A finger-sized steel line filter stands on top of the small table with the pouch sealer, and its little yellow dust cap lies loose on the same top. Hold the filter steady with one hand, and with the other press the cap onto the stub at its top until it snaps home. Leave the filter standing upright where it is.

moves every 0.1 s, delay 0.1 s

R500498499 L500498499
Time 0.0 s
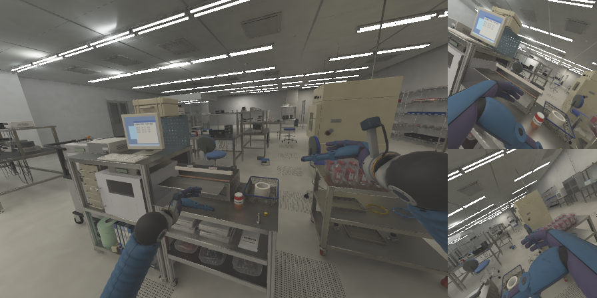C513 R573533361452521585585489551116t515473639i523611642m506611642r489611637e651619276 L478586389581529551550511414116t515527639i523389642m506389642r489389637e392673293

Ri499500500m500498500
Ri497500500m499475498r500488501
Ri495500500m499442479r499450491
Ri494500500m500434453r500428464
Ri495500500m501456450r502441437
Rm502483464r502474447
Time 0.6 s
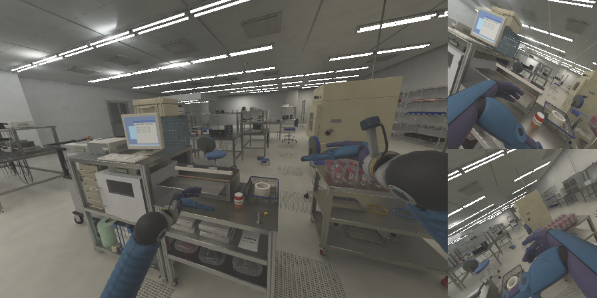C513 R572533361452521585585489551093t515473639i518611642m505551618r489558625e650619276 L478586389581529551550511414116t515527639i523389642m506389642r489389637e392673293

Rm501496485
Rm500499493r501500492
hold
hold
Lr500512501
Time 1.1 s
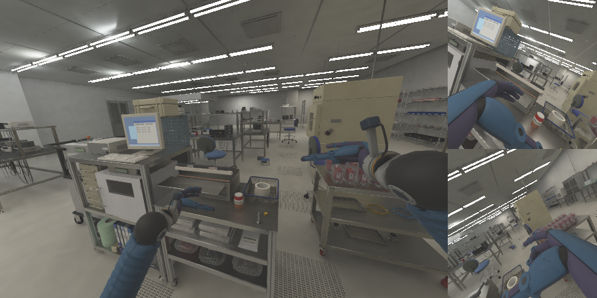C513 R572532361452521585585489551084t515473639i515611642m506534581r491531571e650619276 L478586389581529551550511414116t515527639i523389642m506389642r489389637e392673293

Lr499550491
Li501500500r500572464
Lr502559437
Lr502526447
hold
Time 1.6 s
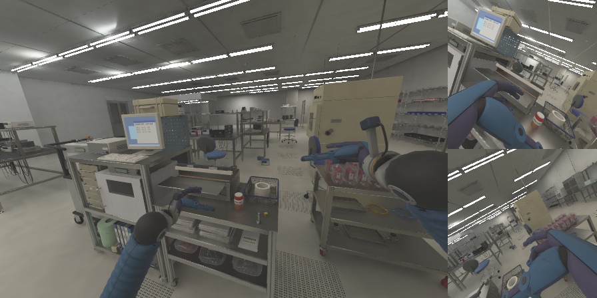C513 R572533361452521585585489551084t515473639i515611642m506534581r491531570e650619276 L478586389581529551550511414116t515527639i524389642m506389642r490464599e392673293

Lr501500492
Rt500501500
R500503501t500504501i500496500 L503501500t500497501i500504500m500504500
R500510506498499499500t500507502i500493500 L506504501t500494502i500507500m500507500
R499521514496498498500t500509502i500490500 L511509503t500491502i500510500m500510500
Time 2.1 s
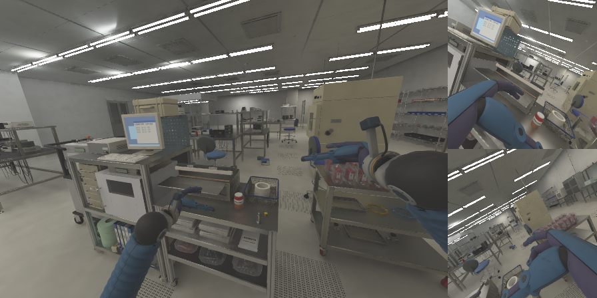C513 R572533361452521585585489551083t515474639i515610642m506534581r491531570e650619275 L478587389581529551550511414116t515527639i524390642m506390642r491469570e393674293

R498529520494497497500t500510502i500490500e499512491 L514512504500500499500t500489502i500510500m500510500
R497537525493497497500t500509503i500490500e499513490 L517516506499500499500t500490503i500510500m500511500
R496540528492497496500t500510501i500490500e499513492 L521519508499500499500t500490502i500510500m500510500
R496544530492496496500t500511500i500490500e497514493 L524523509499500499500t500489500i500510500m500510500
R496545530492496496500t500511498i500489500e496513494 L525524509t500489499i500511500m500510500
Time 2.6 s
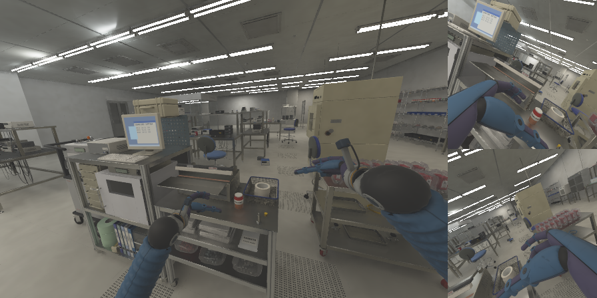C513 R571550372449533580582491556059t515490644i515593642m506534581r491531570e650625272 L486594392581529551550510414088t515511644i524407642m506407642r491469570e400678290

R496544530491496496500t500506499i500489500e495511496 L525523509499499499500i500511500m500511500
R496543530491496496500t500502500i500489500e494509499 L524523509499499498500t500498497i500510500m500511500
R496544530492497496500t500503498i500495500e494508500 L524524509t500496498i500505500m500505500
R496544530492497496500t500505499i500495500e493507502 L525525509500500499500t500495500i500503500m500503500
R495543530492496496500t500505500e492505505 L525523509500500499500
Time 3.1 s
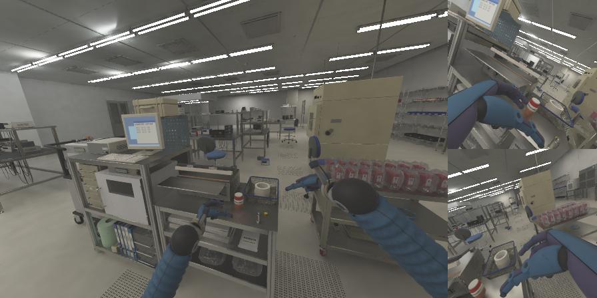C513 R568575388447548570577494563042t515499643i515577642m506534581r491531570e647630271 L498608398581528551551507414064t515502642i524423642m506423642r491469570e411683285

R495544531491496496500t500507501e491505507 L525524509499500498500t500495501
R495544531491497496500t500504501e490504508 L525525510i500502500m500502500
R495543531492497496500t499505501e489503510 L525523510499500499500t500492501i499504499m500504499r500500498
R496543530492496496500t499504500e488502511 L522521508499500499500t500498500i499500500m501500500r500500501
R495545531492496496500e487503513 L520520507i500498500r500500501
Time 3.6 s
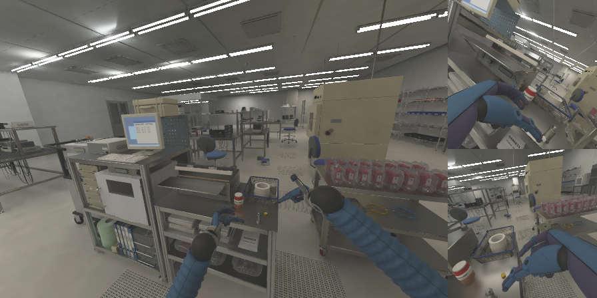C513 R566600404447562558573499569034t515506644i515574642m506535580r491531570e642632274 L512621403582527550551505414052t515493644i524426642m506426642r491469570e423687281

R495542530492497496500t500501500i500496499m500500499e486500515 L517516506500499499500e510502498
R495543530492497495500t499503500i500495499m501499497r500501497e484500516 L514513505m500499500e504500501
R496538527493497496500t499502500i500499500m500499500r499500500e484499515 L510508504500500499500e500498503
R496532522494497497500i500503501m500499501r500500501 L506506502e496497505
R498521515496498498500 L503502501e494498505
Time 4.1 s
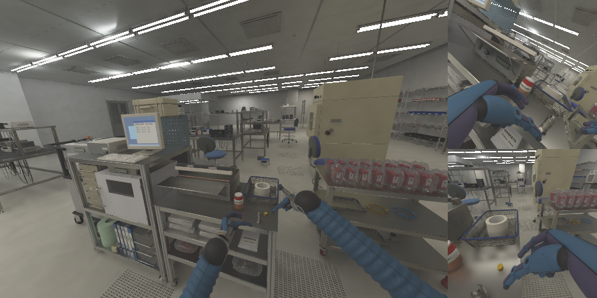C513 R563624420448573544568504573029t515509644i515570641m506535579r491532569e635632282 L520630407582526551552503414053t515493644i524424642m507424642r491469571e427688280

R499513509498499498500 Le497499504
R499505504499500499500 L500498499
R499501501
hold
R500498499
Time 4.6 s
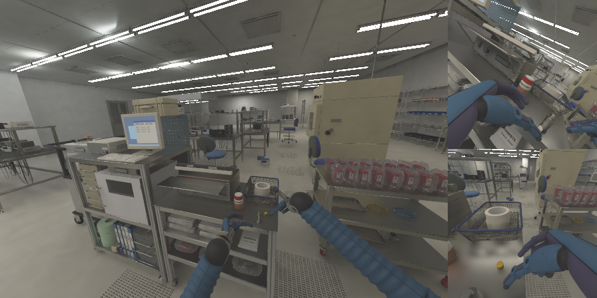C513 R562631424449576539567506574031t515509644i515573642m506535580r491532570e632631284 L521631407582526551552503414053t515493644i524424642m507424642r491469571e425687281

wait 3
R500497498 L500497499
R500496498
L500497498
hold
L500498499
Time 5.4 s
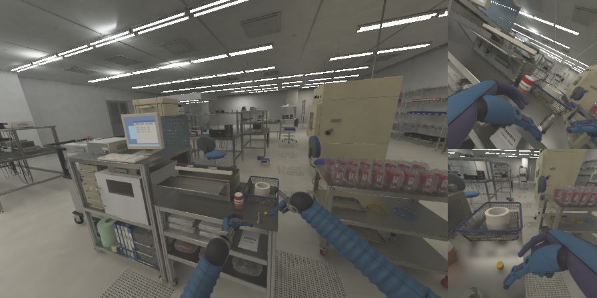C513 R563631424449576540567506574031t515509644i515573642m506535580r491532570e632631284 L521630407582526551552503414053t515493644i524424642m507424642r491469571e425687281

hold
R499498500i500498500 L501498500t500499500i500501500m500501500
R496502504t500505501i500495500 L507500503t500495500i500505500m500505500
R492508509i500495500 L514503508
R488512513t499505500i500494500 L521506512t500495500i500505500m500505500e514497512
R487513514 L524507514499500500500t499497500i500505500m500505500e504493522
R488511512t499504500i500497500 L523506514i500501500m500501500e504492522
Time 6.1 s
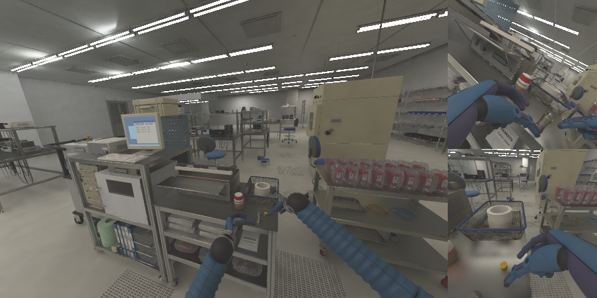C513 R560634428449576539567506574025t516512645i515567642m506535580r491532570e629632287 L527632410582526550552503414042t515486644i524429642m507429642r491469571e430687283

R491509508t499505500 L520505512t500493500i500502499m500503499r500500498e511495515
R492507505t499505500 L518502509t500499500i500499500m499500500r500500499e514497509
R494506504t499505500 L515502507t500501500i500502500m500501500r500500501e506496512
R496503503i500496499m500499499r500500499 L513501507i500501501r500500501e500494515
Rt499501500i500500499m500499500r500499500 L511501506e498494515
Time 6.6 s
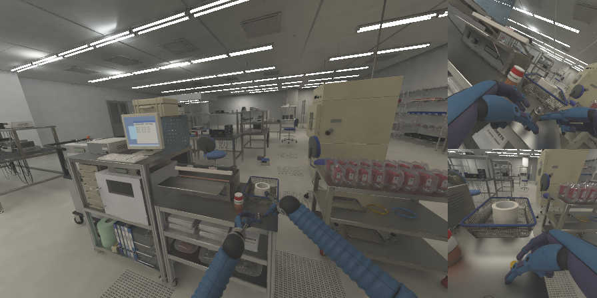C513 R555640432449576539567506574019t516516644i515565642m506535580r491532570e623633290 L537636416582526550551502414035t515482644i524432642m506432642r491469570e433685291

Rt499502500i500501500 L508499503e500496510
Rr500500501 Le500498504
hold
Rt499501500i500499500 Lt500499500i500502500m500501500
Rt499505500i500495500 Lt500495500i500505500m500504500
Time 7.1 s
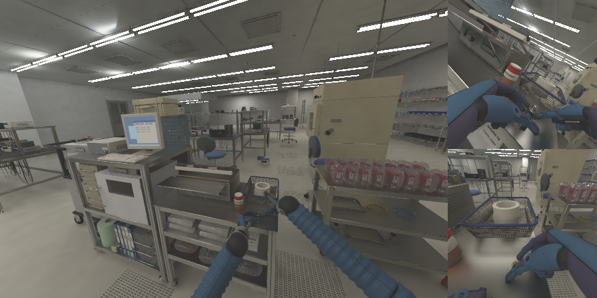C513 R554640433449576540567506574019t516517644i515565642m506536580r491531571e623633290 L540636418582526550552502414036t515484644i524433642m507433642r491469571e432683295

L500499500i500506500m500504500
Rt499505500i500495500 Lt500495500i500506500m500504500
Rt499505500i500495500 Lt500495500i500506500m500504501
Rt499505500i500495500 Lt500495500i500501500m500504501
Rt499505500i500495500 Lt501500500m500505500
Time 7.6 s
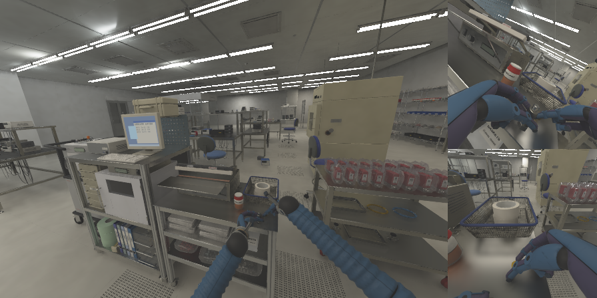C513 R554641433449576540567506574012t516520645i515559642m506536580r491531571e623633290 L540636418582526550552502414024t515478644i524440643m507438642r491469571e432683295

Rt499505500i500494500 Lt500501500m500503499
Ri500494500 Lt500496500i499505498r500500499
Rt499502500i500497498r500500499 Lt500490500i499507498m499503498r500500496
Rt499507500i500494496m501499498r500501497 Lt500489500
Rt499509500i500493496m501500496r500500496 Lr500500496
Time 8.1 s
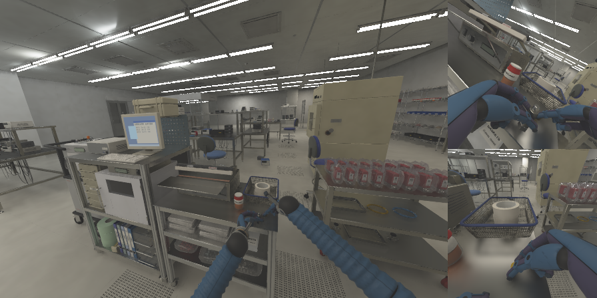C513 R554640433449576540567506574007t516522645i515554643m506536580r491531571e623633290 L540636418582526550552502414021t515477644i523441642m506441642r491469569e432683295

Rt499510500i501494498r500500496 Lt501491500r500499496
Rm500500496r500500496
Ri501493498m500500496r500501496 Lr500499497
Rt499507500m500500496r500501496 Lr500499497
hold
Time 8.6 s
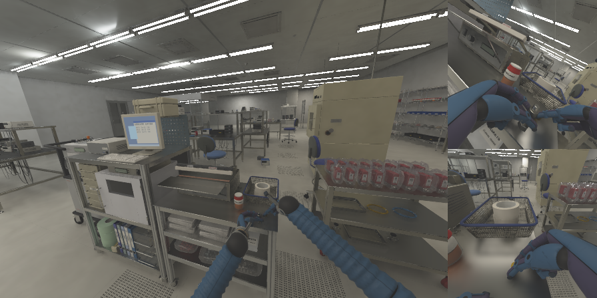C513 R554640433449576540567506574006t516524645i515554642m506537577r491532564e623633290 L540636418582526550552502414020t514476644i524441643m506441642r491467563e432683295

Ri501492497m500500496r500501497 Lr500499497
R500495498
R499487498t498507500m500500496r500501497 Lr500499498
R498477497500501500500 Lr499498499
R498468496500502500500t499507500m501500496r499502498
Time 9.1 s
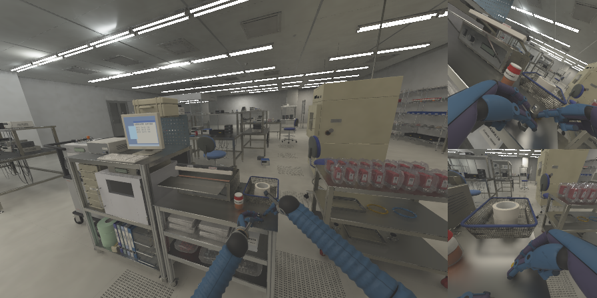C513 R554639433449576540567506574006t516524644i515554642m506537575r491534559e623633290 L540636418582526550552502414020t514476644i524441643m506441642r491466559e432683295

R496464494500503500500e501487509
R493463491500504500500e500487509
R489468486500505500500e498492507
R484478479500506500500e495499504
R484486478500506500500
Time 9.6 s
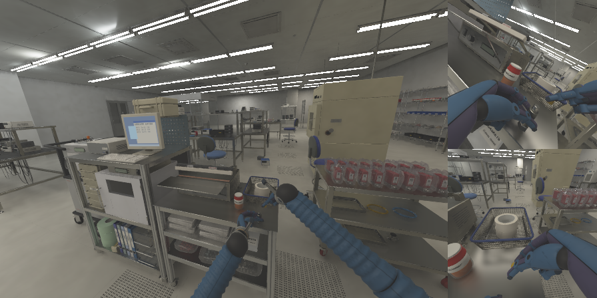C513 R551622429451576543571506570006t516524644i515554642m507537574r490536557e623628294 L540636418582526550552502414020t514476644i524441643m506441642r490464558e432683295

R487491482500505500500
R492495489500503500500 L500498499
R496497495
R499498498
hold
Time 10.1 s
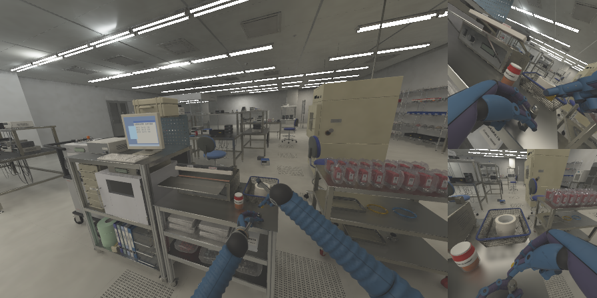C513 R546619422455576546576506564006t516524644i515554642m507537574r490536557e622629294 L540636418582526550552502414020t514476644i524441643m506441642r490464558e433683295

hold
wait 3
R496502496
R493506493
R492507492 Lt500492500m501503499r500500499
R493506493
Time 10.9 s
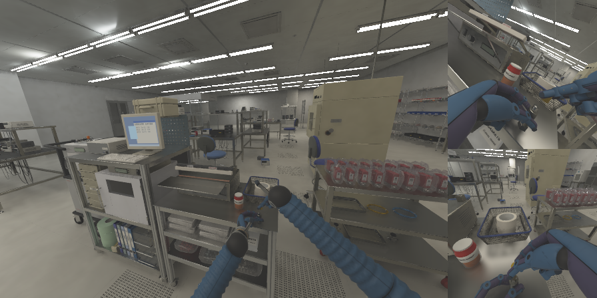C513 R544621420455576546576506565006t516524644i515554642m507537574r490536557e621630294 L540636418582526550552502414020t514476644i524441643m506441642r490464558e433683295

R495505495
R498505497
R500503499
R500502499
R500502499
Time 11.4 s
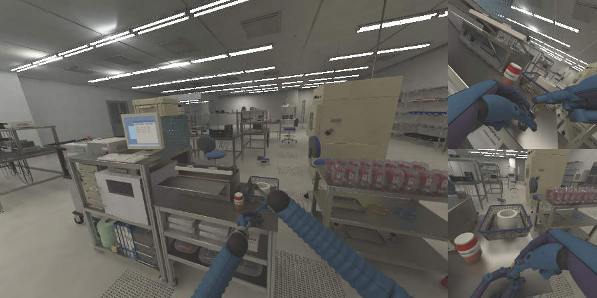C513 R542624419455576546576506565006t516524644i515554642m507537574r490536557e620633292 L540636418582526550552502414020t514476644i524441643m507441642r490464557e433683295

R500502499e501499500
R501502499
R501503499
hold
Ri501493497m500500496
